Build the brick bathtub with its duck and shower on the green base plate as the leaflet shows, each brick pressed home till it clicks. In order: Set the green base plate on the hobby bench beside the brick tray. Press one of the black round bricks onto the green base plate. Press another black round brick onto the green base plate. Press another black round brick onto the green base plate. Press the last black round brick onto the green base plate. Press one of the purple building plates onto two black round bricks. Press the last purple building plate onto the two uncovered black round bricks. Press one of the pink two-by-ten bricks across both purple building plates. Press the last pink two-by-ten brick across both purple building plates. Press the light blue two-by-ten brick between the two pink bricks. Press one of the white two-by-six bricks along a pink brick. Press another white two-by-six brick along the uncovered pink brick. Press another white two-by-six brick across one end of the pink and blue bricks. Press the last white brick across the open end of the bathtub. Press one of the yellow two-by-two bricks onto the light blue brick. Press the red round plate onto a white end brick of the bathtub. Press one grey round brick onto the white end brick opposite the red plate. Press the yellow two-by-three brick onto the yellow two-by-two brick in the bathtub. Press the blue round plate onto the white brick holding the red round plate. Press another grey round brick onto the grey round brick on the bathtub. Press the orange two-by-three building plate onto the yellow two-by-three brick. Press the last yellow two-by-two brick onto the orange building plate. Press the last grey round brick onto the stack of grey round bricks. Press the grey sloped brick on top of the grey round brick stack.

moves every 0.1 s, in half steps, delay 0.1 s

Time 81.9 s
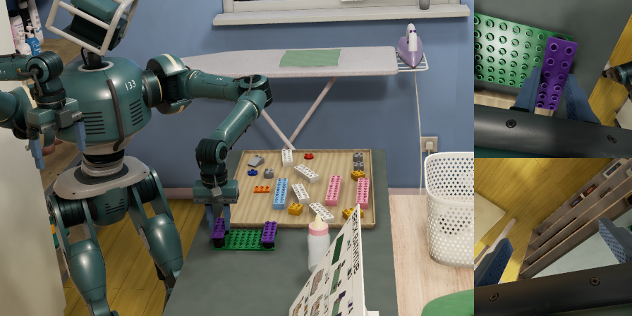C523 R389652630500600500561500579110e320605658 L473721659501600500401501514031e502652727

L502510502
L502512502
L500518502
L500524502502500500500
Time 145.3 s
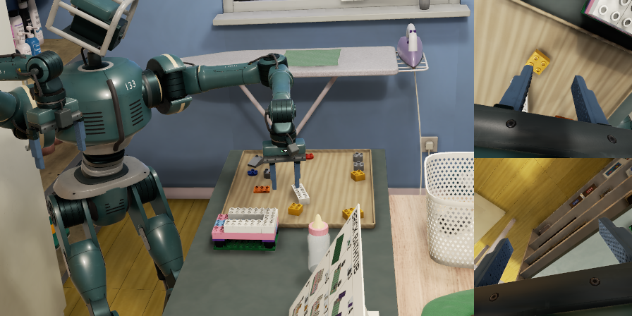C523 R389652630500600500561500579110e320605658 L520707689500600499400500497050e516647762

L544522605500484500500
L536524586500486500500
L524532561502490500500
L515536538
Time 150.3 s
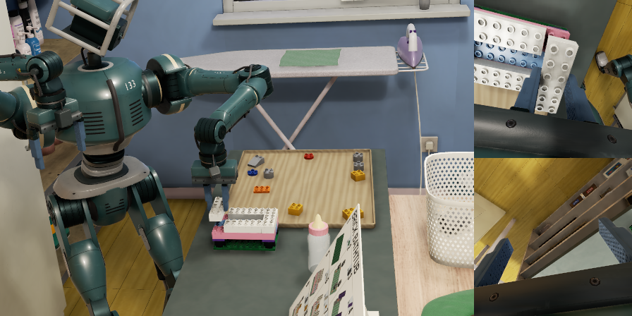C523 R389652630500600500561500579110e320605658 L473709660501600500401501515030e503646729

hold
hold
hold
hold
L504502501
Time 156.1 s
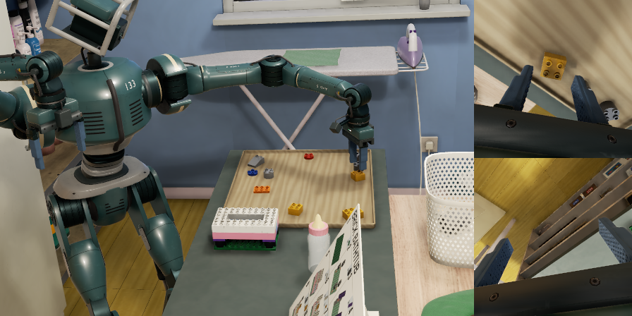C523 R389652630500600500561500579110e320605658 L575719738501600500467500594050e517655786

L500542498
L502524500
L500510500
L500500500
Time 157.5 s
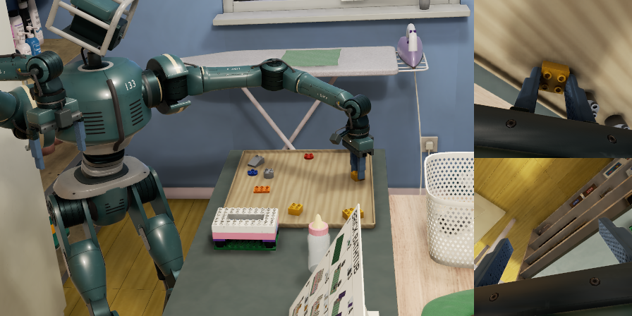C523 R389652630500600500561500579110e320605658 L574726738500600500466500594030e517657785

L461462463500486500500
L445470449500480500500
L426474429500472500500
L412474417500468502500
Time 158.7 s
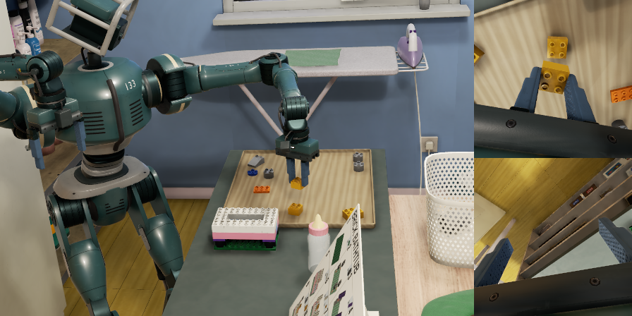C523 R389652630500600500561500579110e320605658 L525708691501600500418501557030e517648769

L405472410500464502500
L405474410500464500500
L405474410498464498500
L410478413498466500500
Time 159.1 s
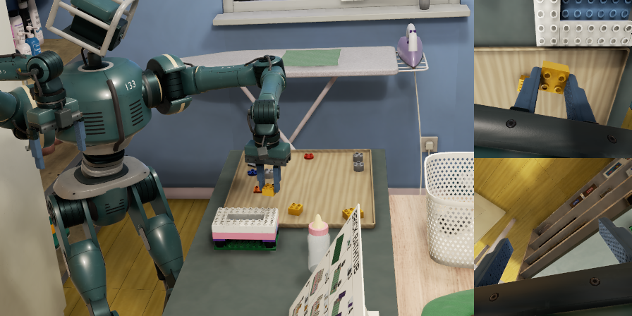C523 R389652630500600500561500579110e320605658 L505702672501600500406501534030e513645750

L426498427500472500500
L447522449500480500500
L472540473498488500500
L490540489
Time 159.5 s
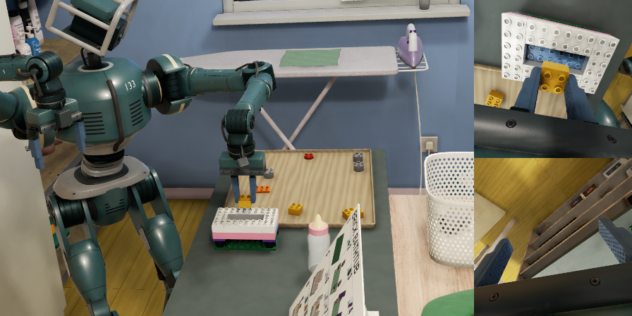C523 R389652630500600500561500579110e320605658 L490703659501600500401501516030e506644734

L500528498
L500510500
hold
hold
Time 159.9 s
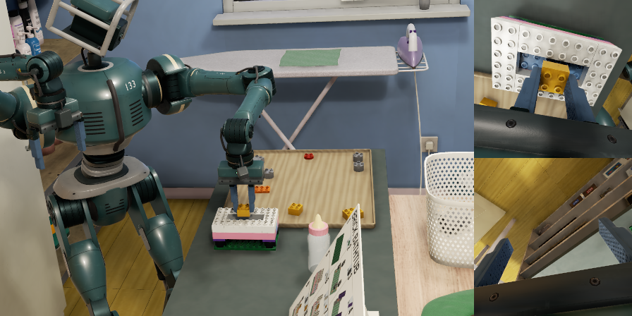C523 R389652630500600500561500579110e320605658 L490708658501600499401501515030e505647732

L502504500502500500500
L504508499
L502512500
L502512500
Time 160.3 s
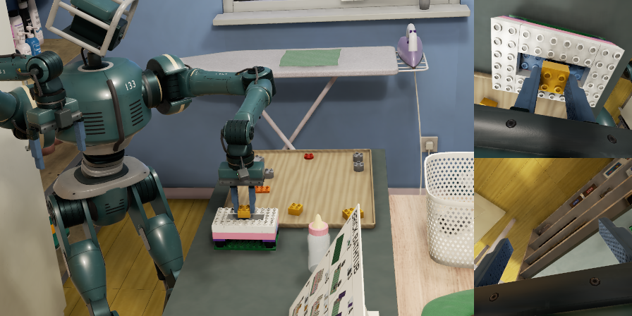C523 R389652630500600500561500579110e320605658 L490709658501600500401501515030e505647732

L500514500
L500514500
hold
hold
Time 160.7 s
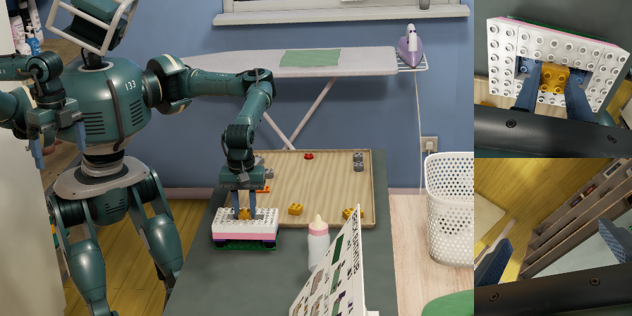C523 R389652630500600500561500579110e320605658 L490712658501600500401501515030e505649732

hold
L500506500e497494496
L500510500500498500500
L500510500
L500510500
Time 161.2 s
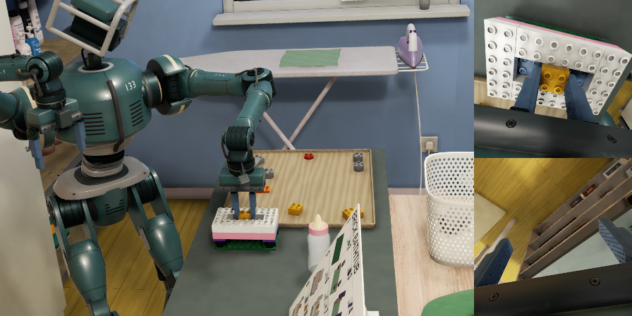C523 R389652630500600500561500579110e320605659 L490713658501600500401501515030e505648732

L500516500
L500522502500500502500
L501528504502500502500
L501534504
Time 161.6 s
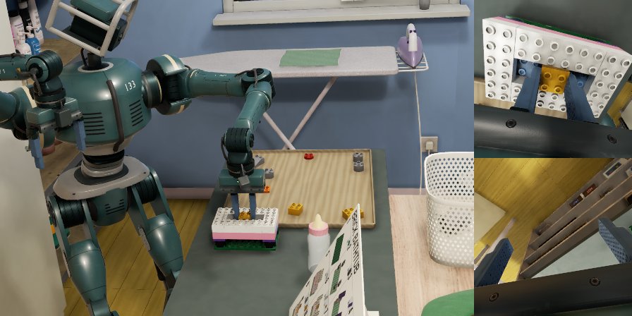C523 R389651630500600500561500579110e320605659 L490714658501600500401501514030e505649731

L501534504
hold
hold
hold
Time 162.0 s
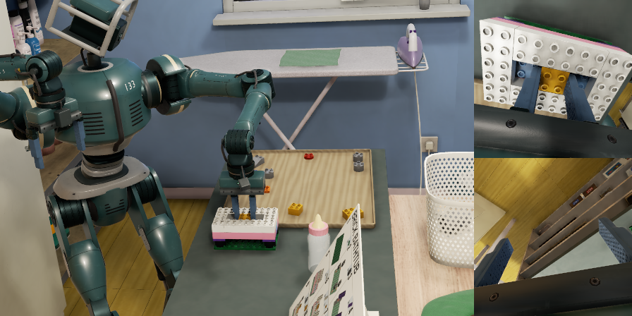C523 R389652630500600500561500579110e320605659 L490715658501600500401501514030e505650731

L500514502
L500502500500500502500
L500500500
L500500500500500502511
hold
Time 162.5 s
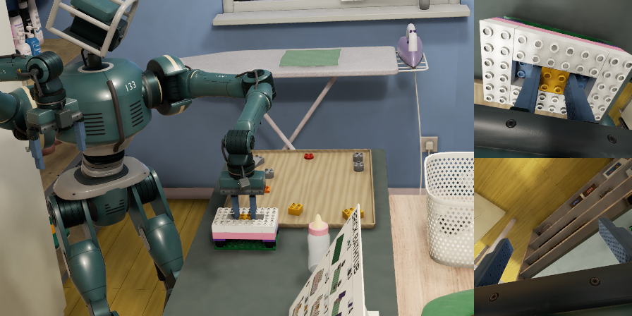C523 R389652630500600500561500579110e320606659 L490715658501600500401501514030e505649732

hold
hold
L498496500
L500474500
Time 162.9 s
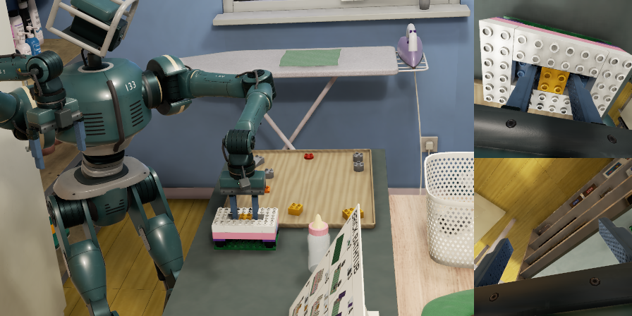C523 R389652630500600500561500579110e320605659 L490715658500600500401500514041e505650732

L503450506
L512444533
L525456565500498500494
L539478596
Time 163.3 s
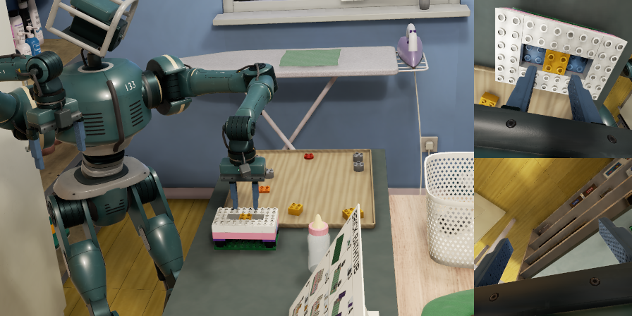C523 R389652630500600500561500579110e320605659 L492706663500600500401500514041e507646735

L548500615
L551510622500498500500
L551512622
L549512623500498502500e515508629
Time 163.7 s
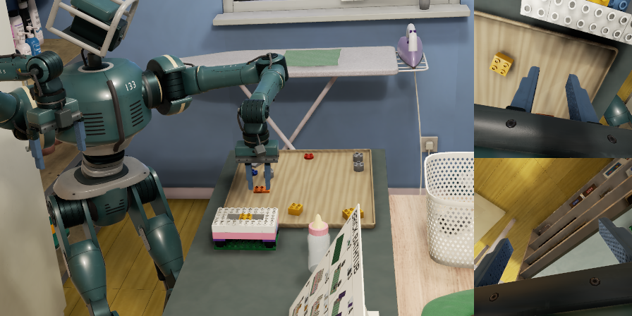C523 R389652630500600500561500579110e320605659 L502705686501600499401501513035e515646758

L549512623502498502500
L549510623502498500500
L549510623502498500500
L550510620500496500500
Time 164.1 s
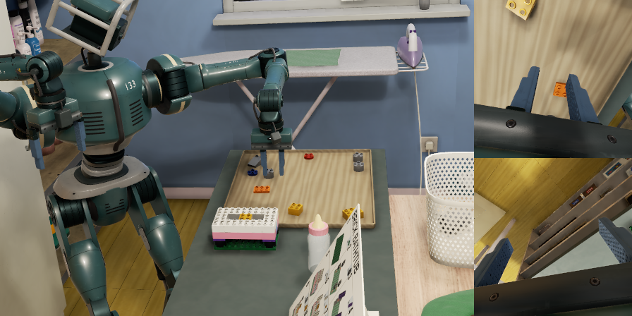C523 R389652630500600500561500579110e320605658 L512707712500600500401500511035e517649785

L550512620
L551512622502498500500
L549510623502498500500
L550510620
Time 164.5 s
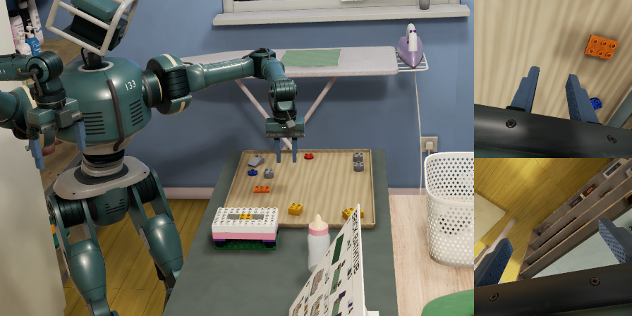C523 R389652630500600500561500579110e320605658 L523710738500600500400500509035e509655810

L550510620500498500500
L550510620500496500500e440528566
L548512619
L542512607
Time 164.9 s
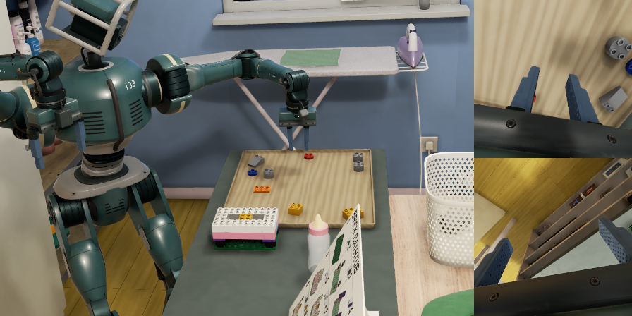C523 R389652630500600500561500579110e320605658 L534712763500600499400500507035e496660827

L536512592502498500500
L527516567
L520522546
L511518523e493508505
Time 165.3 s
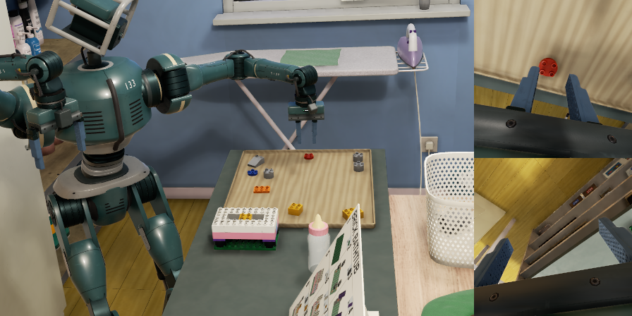C523 R389652630500600500561500579110e320605658 L541715781500600500400500506035e488663834

hold
hold
hold
L500514500500498500500
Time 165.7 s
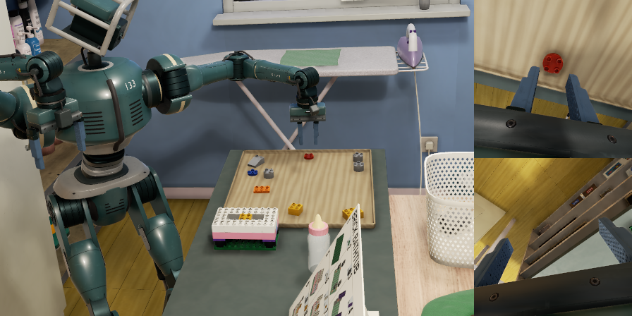C523 R389652630500600500561500579110e320605658 L542716783500600500400500506035e487664835

L500532500500496500500
L500540500500494500500
L498538500502494500500
L498530500
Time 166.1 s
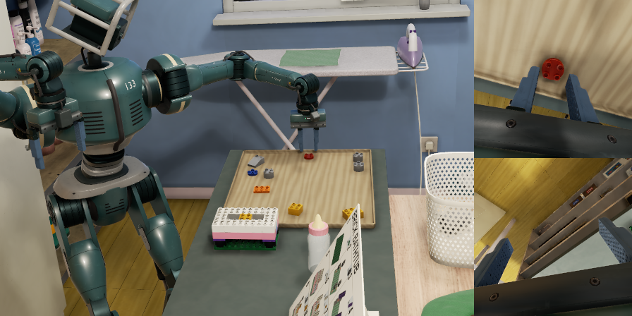C523 R389652630500600500561500579110e320605658 L542723783500600500400500503035e487663835

L500522500500498500500
L500514500
hold
L500500500
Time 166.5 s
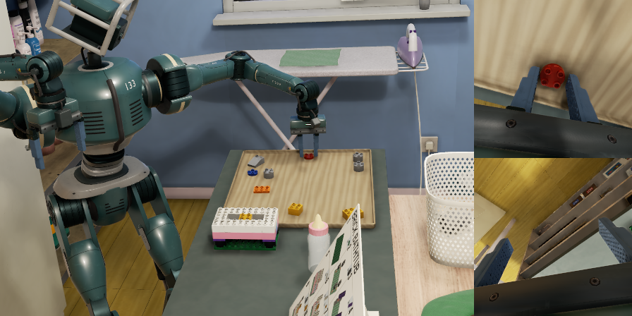C523 R389652630500600500561500579110e320605658 L542727783500600501400500502035e487663835

L500498500500500500477
hold
L500500500
hold
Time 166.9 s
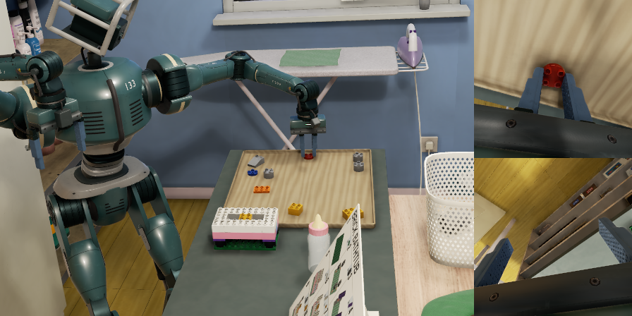C523 R389652630500600500561500579110e320605658 L542727783500600501400500502025e487663835

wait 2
L494484489
L487466476e502506498
L476464453500502500500
L465472432500502500500
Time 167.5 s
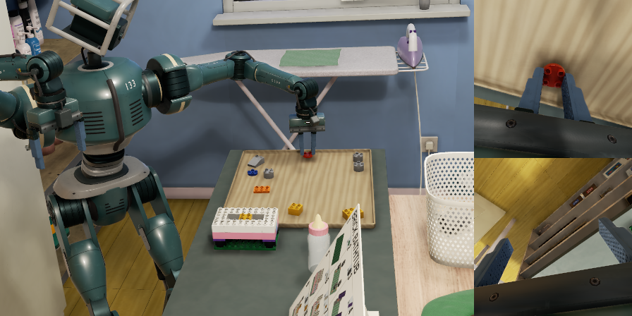C523 R389652630500600500561500579110e320605658 L541723780500600500400500502025e488663834

L451478406500504500500
L443478389
L440478381500504500500e555486446
L440478381
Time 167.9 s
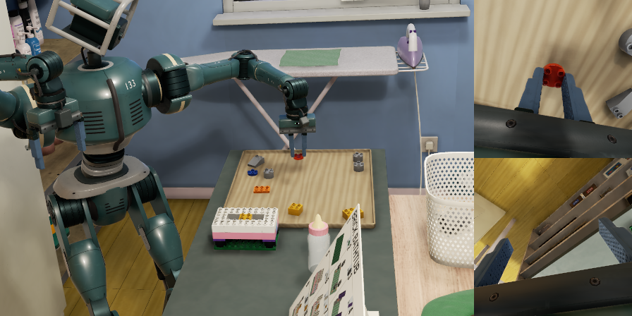C523 R389652630500600500561500579110e320605658 L531718762501600501400501504025e495661829

L440478381500504500500
L438480381
L438480383498502500500
L440478383498504500500
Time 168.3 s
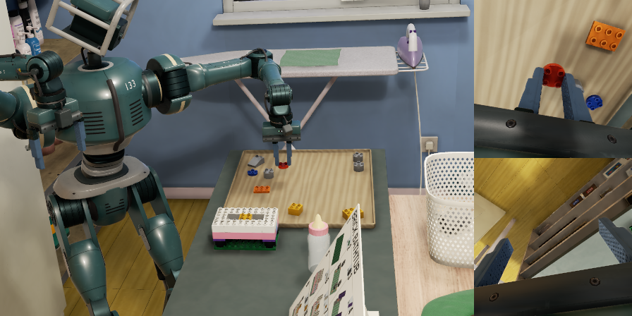C523 R389652630500600500561500579110e320605658 L518714737501600501400501506025e508656812

L440478381e539462382
L438478379500504500500e529458371
L440476381e517464367
L440478383498504502500
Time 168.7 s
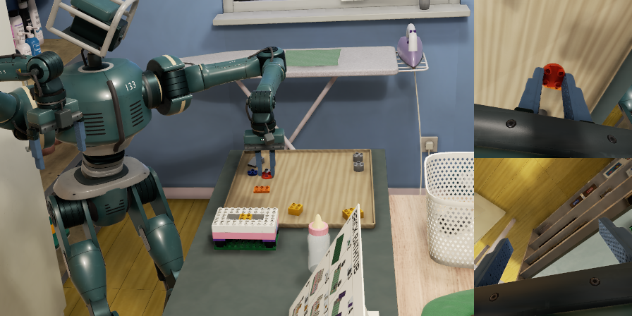C523 R389652630500600500561500579110e320605659 L505709712501600501400501509025e516648786

L440480381498504500500
L440478381
L438478381500504500500
L438478381
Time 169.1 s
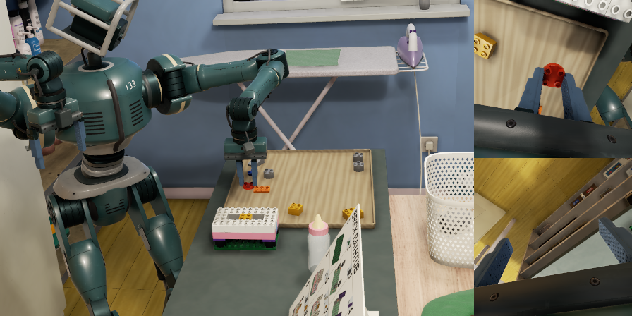C523 R389652630500600500561500579110e320605658 L491705687501600501401501511025e515643758

L438480379498504500500e448486382
L442484385e439488389
L453498405498504498500
L466518430
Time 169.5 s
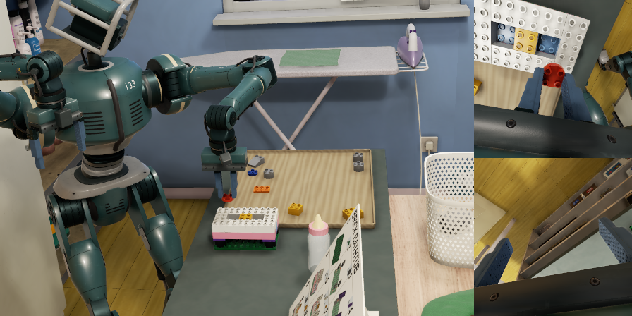C523 R389652630500600500561500579110e320605658 L478701662500600501401500513025e505640733

L483534460
L494538483
L499526496
hold
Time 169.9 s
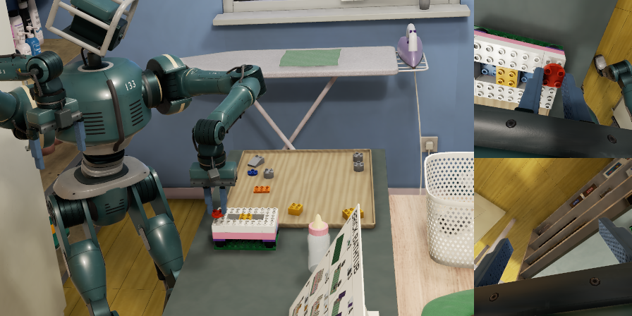C523 R389652630500600500561500579110e320605658 L473706652501600500401501514025e498644723

L500502500
hold
hold
L502504502
L502508502
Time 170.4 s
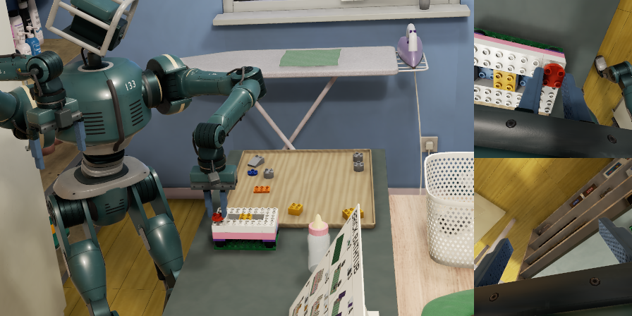C523 R389652630500600500561500579110e320605658 L473707652501600500401501514025e498644723

L502512502
L500512502
L500514502
L502518502502500500500
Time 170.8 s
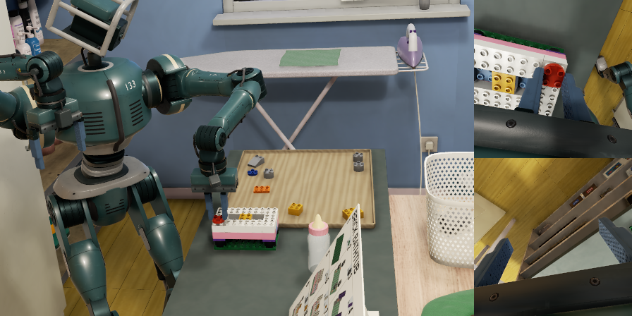C523 R389652630500600500561500579110e320605658 L473710653501600500401501515025e498645723

L503524504
L503528504504500501500
L503524504
hold
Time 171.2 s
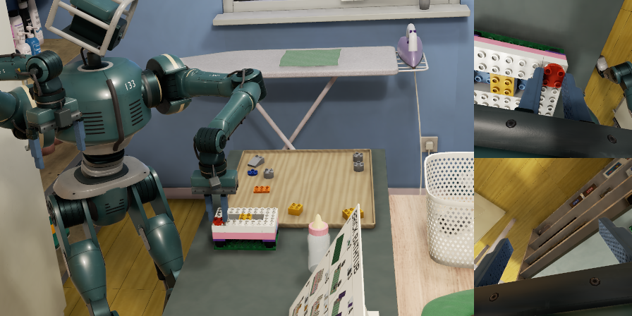C523 R389652630500600500561500579110e320605658 L473711653500600500401500515024e498646723

hold
L502512502502498498500
L500502500500498498500
L500500500
L500500500500500498510
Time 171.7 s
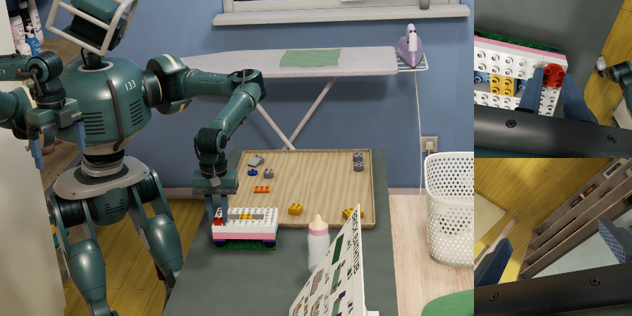C523 R389652630500600500561500579110e320605658 L473711653500600500401500515024e498646723

hold
hold
hold
L500494500
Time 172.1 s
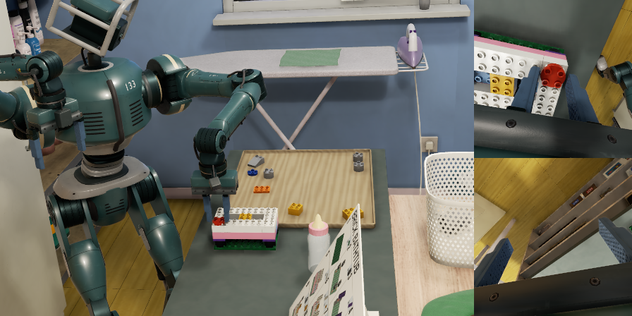C523 R389652630500600500561500579110e320605658 L473711653501600500401501515034e498646723

L502474502
L509454509500498500500
L529454533500490500500
L550468558500482502515
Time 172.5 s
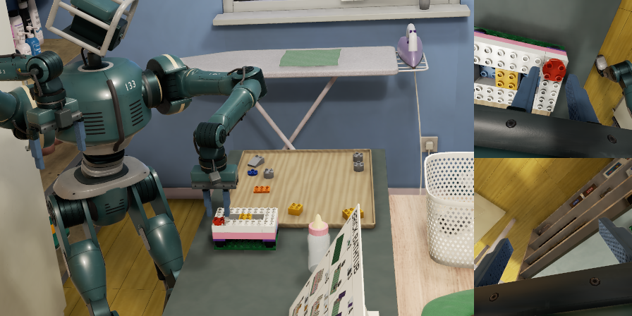C523 R389652630500600500561500579110e320605658 L474706653501600500401501514034e499644724

L569488578500476502500
L579504590500472500500e553496596
L583512596500470500500e548498603
L585512596500470500500
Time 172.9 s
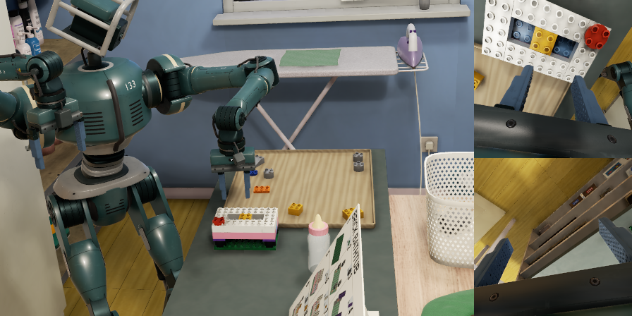C523 R389652630500600500561500579110e320605658 L487702668501600500400501498049e509642741

L585512596500470500500
L585510596502470500500
L583510596502470502500
L583510596502470500500
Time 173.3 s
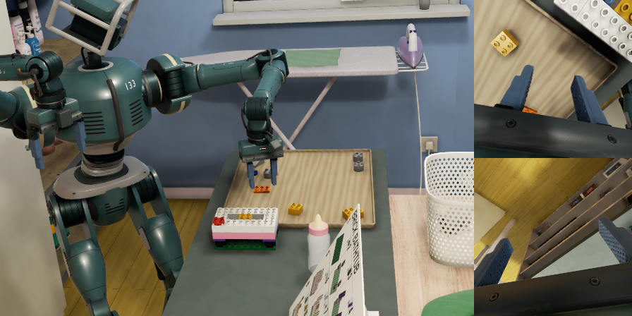C523 R389652630500600500561500579110e320605658 L505705688501600500403500476049e516644763

L583512596500470500500
L585512596500472500500
L585512596500472500500
L585510596502470500500
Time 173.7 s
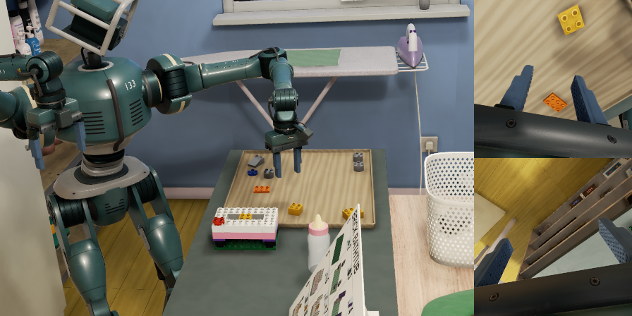C523 R389652630500600500561500579110e320605658 L523707708500600500410500456049e517648784

L583510594502470500500
L583512594500470500500
L585512594500470500500
L585510596500470500500
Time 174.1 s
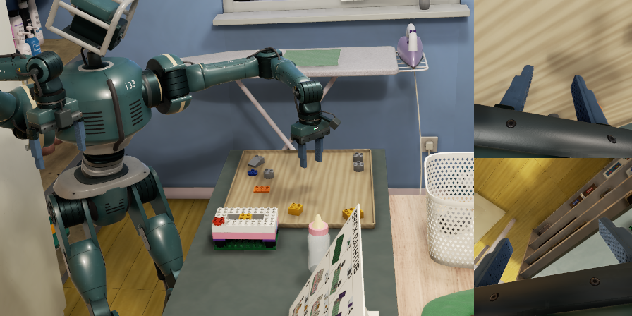C523 R389652630500600500561500579110e320605658 L541709728500600500422500437049e513652799

L583510596502472500500
L583510594500472500500
L585510594500470498500
L585512594500470498500
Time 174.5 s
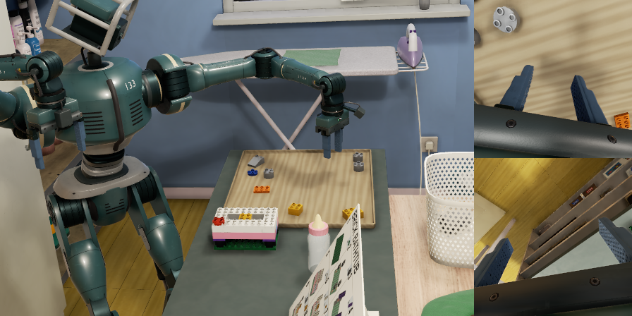C523 R389652630500600500561500579110e320605658 L559711748499600500437499422049e511654806

L576512583502474500500
L562512568502478500500
L547516550500484498500
L533522536500490498500
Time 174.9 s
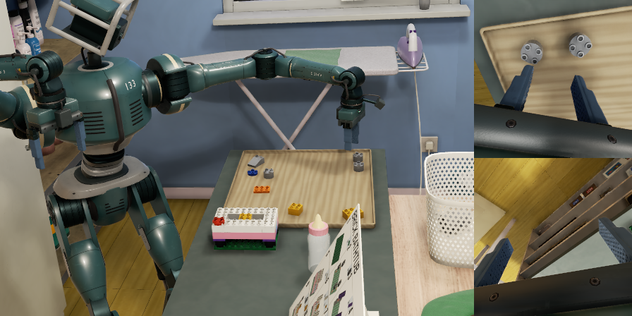C523 R389652630500600500561500579110e320605658 L575714766499600500454499411049e511655805

L517516518
L506506503502498498500
hold
hold
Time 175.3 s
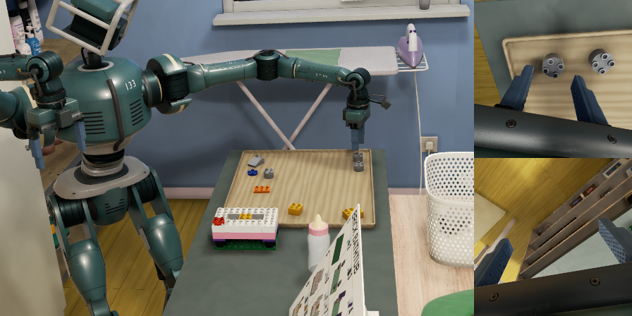C523 R389652630500600500561500579110e320605658 L580717771500600500458500409049e512655804

L500518500500502500500
L500536498500504500500
L500548498
L500546500
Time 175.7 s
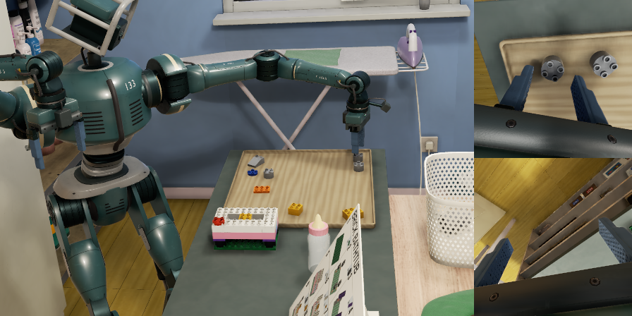C523 R389652630500600500561500579110e320605658 L580720771500600500457500410049e512656803

L500530502
hold
hold
L500498498500500500469
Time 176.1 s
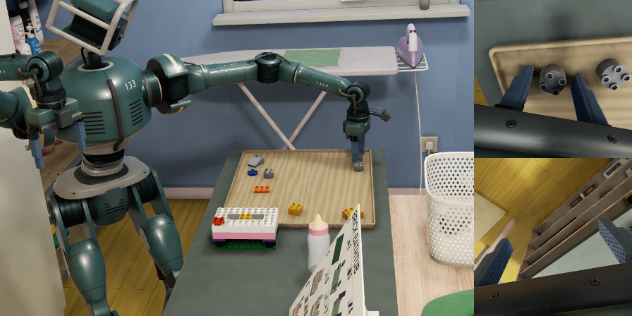C523 R389652630500600500561500579110e320605658 L580727771500600500457500410049e512657802

hold
hold
L500500500
hold
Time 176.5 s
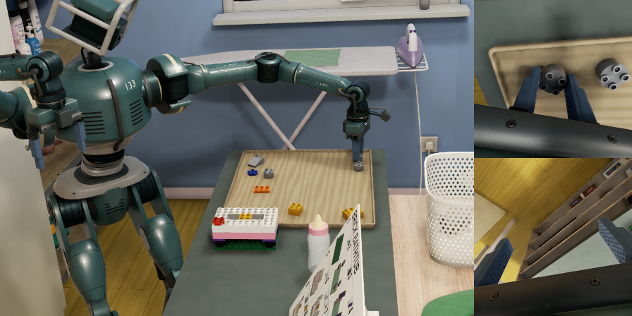C523 R389652630500600500561500579110e320605658 L580727771500600500457500410031e512657802

hold
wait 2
L495482495
L490464485500498500500
L477458465500494500500
